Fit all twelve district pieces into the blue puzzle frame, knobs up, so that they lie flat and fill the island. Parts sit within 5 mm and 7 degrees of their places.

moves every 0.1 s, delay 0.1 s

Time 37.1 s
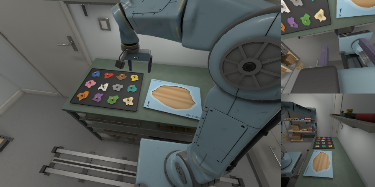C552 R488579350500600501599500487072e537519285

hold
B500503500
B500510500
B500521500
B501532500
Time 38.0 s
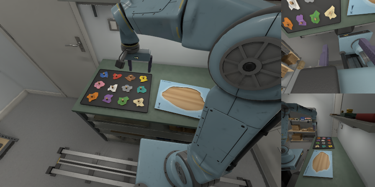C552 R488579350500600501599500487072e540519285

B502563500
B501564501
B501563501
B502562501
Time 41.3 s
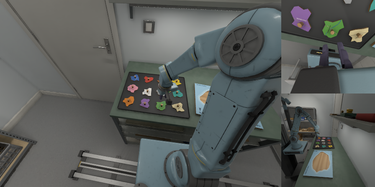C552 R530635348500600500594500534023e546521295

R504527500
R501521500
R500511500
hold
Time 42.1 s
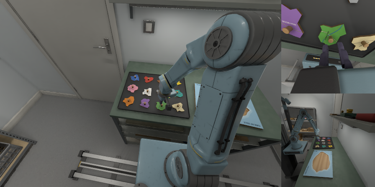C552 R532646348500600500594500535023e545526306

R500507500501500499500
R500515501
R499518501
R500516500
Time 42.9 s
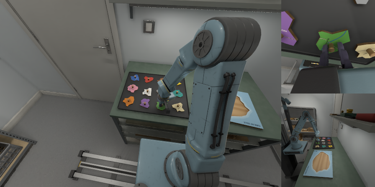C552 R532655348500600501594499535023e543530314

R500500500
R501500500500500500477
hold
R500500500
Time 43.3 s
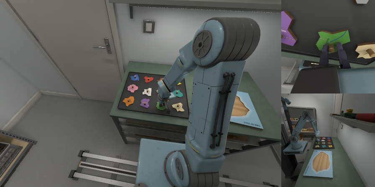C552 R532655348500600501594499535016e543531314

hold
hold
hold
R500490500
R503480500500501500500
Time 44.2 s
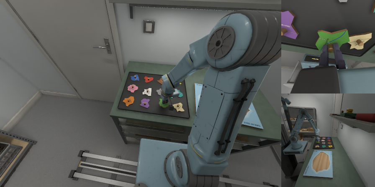C552 R538644348501600502596499529013e548525304

R550490501500517500500
R552495501500517500500
R552499500500518500500
R552500500500518500500
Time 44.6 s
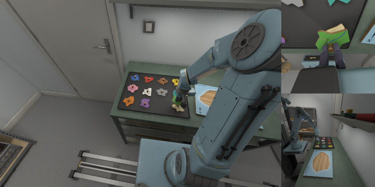C552 R559639348501600501600499504013e555523298

R552500500500517500500
R552500501500517500500
R552500501500518500500
R552500501500518499500
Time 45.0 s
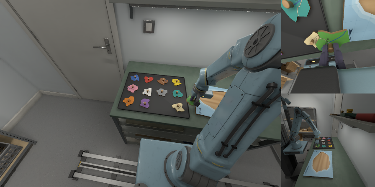C552 R582639348500600501597500478013e564524299

R553500500500518499500
R552500500500518500500
R552500501500518500500
R553500501500518500500
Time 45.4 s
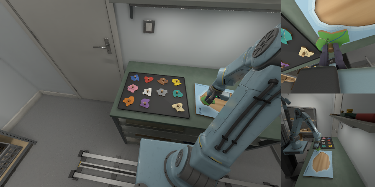C552 R605639348501600501588500452013e573528302

R552500500500517500500
R551500500500517500500
R552500500500518500500
R552501501500518500500
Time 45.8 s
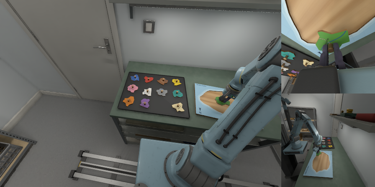C552 R625638348501600501574500433013e583534306

R552502500500518500500
R551504500500517499500
R548507501500516499500
R543511501501514500500
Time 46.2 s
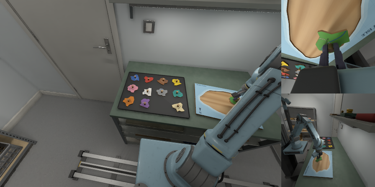C552 R651639348501600500550500413013e595542311

R533517500501511500500
R523520499500508500500
R512518500500504499500
R504515500
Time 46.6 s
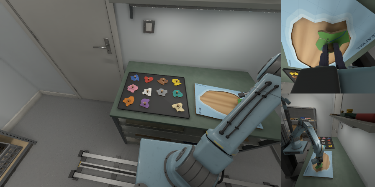C552 R666646348500600500534500406013e605553314

R500509500500501500500
hold
R500500500500500500500
hold
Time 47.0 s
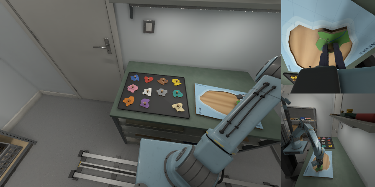C552 R667650348501600500532500405013e607555315

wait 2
R501501499499499500500
R501502499
R500504500
R500505500
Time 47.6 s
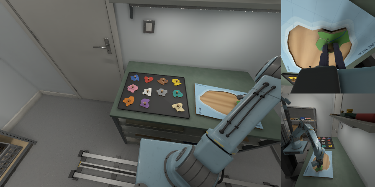C552 R668651348501600500533499406013e607556315

R500506500
R501505500
R501504500
R501503500
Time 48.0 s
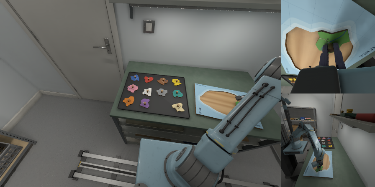C552 R668653348501600500533499406013e608557316

hold
R500500500
hold
R500500500500500499510
R500500500500500499509
R500500500500500500500
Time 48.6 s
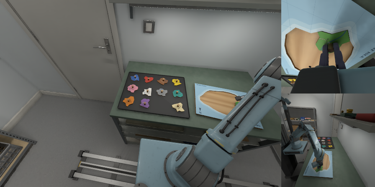C552 R668654348502600500533499406015e608557316

hold
hold
hold
R499488501
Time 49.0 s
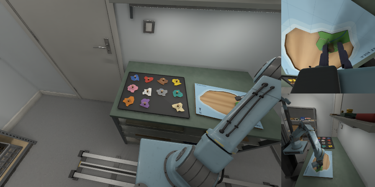C552 R668654348502600500533499406022e608557316

R496477501
R482472502500499500500
R466476503500497500500
R453482503500496500500
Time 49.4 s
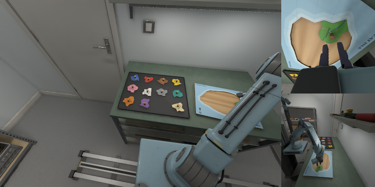C552 R662645349502600500534499406022e603552315

R447490502500496500500
R444496503500495501500
R445498503500495501500
R445500503500495500500
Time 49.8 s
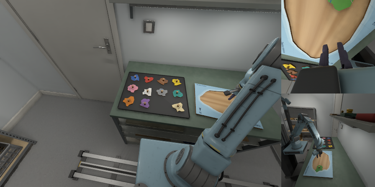C552 R639641350501600500541500409022e589540312

R444500503499496500500
R444500503499496500500
R445500503500495500500
R446500502500495501500
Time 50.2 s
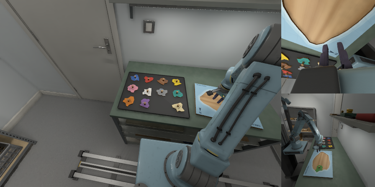C552 R615641352502600500547499412022e575533310

R445500503500496501500
R445500503500496500500
R445500503500495500500
R445499503499495500500
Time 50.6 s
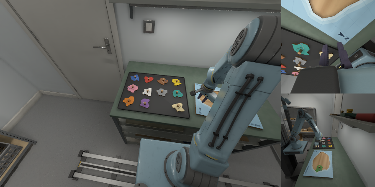C552 R590641353502600501553500415022e563528308

R445500503499495500500
R445500503500496501500
R445500503500496501500
R445500503500495500500
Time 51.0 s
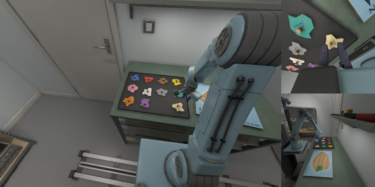C552 R569641354501600500558499418022e552526306

R445500503500495500500
R446500502500495500500
R445500503500495500500
R445500503500496501500
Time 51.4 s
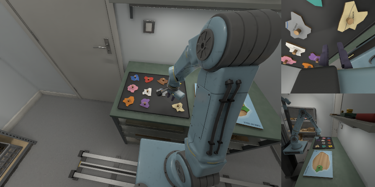C552 R542641356502600500564499423022e541526305

R445500503500496501500
R446500503500495500500
R445501503500495500500e478506504
R444501503500496500500
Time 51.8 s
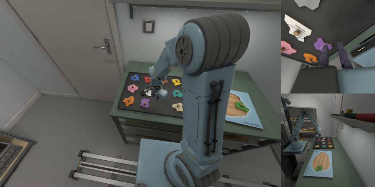C552 R517641357501600500569499428022e530527305

R445500503500496500500
R445501503500495501500
R447503503500495501500
R453505503500496500500
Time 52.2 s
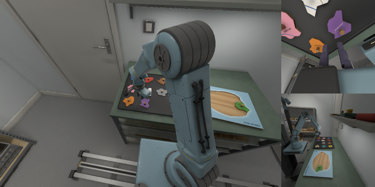C552 R493641358501600500574500433022e519531307

R460507502500497500500
R471511502500498501500
R481513502500498501500
R490508501
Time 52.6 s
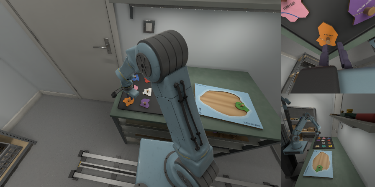C552 R477645359501600500577500436022e509537310

hold
R500500500501500500500
R500500500
hold
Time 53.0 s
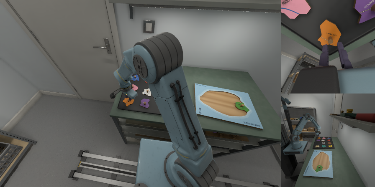C552 R475646360501600501577500437022e507538311

hold
R501500500
R501500500
R502500500
hold
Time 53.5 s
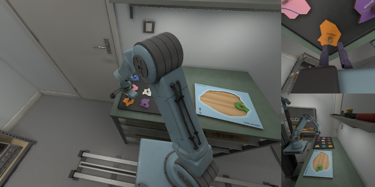C552 R476646359501600501577500437022e507538311

hold
hold
R499502501
R498505501
R498508501
